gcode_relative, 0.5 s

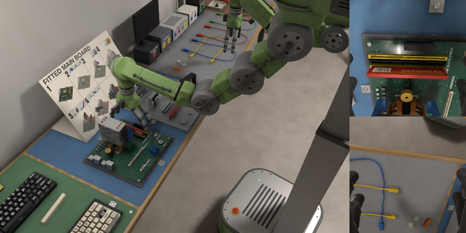R 479 -236 160, 0 0 -100, -34 94 0, 126, tips 18 -74 147, 18 74 147, -18 74 147, -18 -74 147. L 561 384 63, 1 0 -100, -98 -20 -1, 126, tips 18 80 143, 18 -80 143, -18 -81 142, -18 80 143. Base. Camera -148 957 930, 46 -56 -69, -78 -63 -2

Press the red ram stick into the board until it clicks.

T2 G91 G1 X0.0 Y0.0 Z0.0 A0.0 B0.0 C0.0 S115.9
T2 M100 (thumb) 0.0 -5.8 0.1
T2 M100 (index) 0.0 10.0 -0.1
T2 M100 (middle) 0.0 9.7 0.1
T2 M100 (ring) 0.0 -9.5 -0.1
